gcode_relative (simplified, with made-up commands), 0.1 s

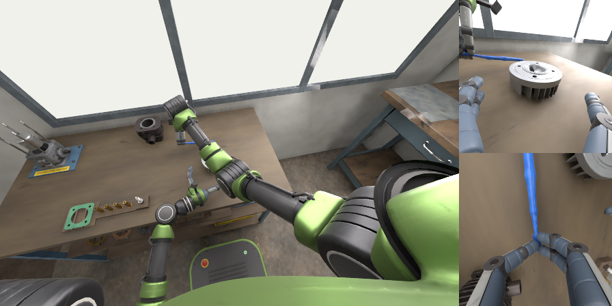R 663 110 72, -16 15 -98, -99 -3 15, 0, tips 0 -4 141, 12 11 146, -12 11 146. L 460 6 45, 85 -49 -17, -50 -87 0, 126, tips 0 86 139, 12 -85 139, -12 -86 139. Base. Camera 103 -14 709, 56 -12 -82, -22 -98 0

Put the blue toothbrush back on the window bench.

T1 G91 G1 X-1.9 Y-0.2 Z-8.6 A-0.6 B0.2 C1.1 S0.0
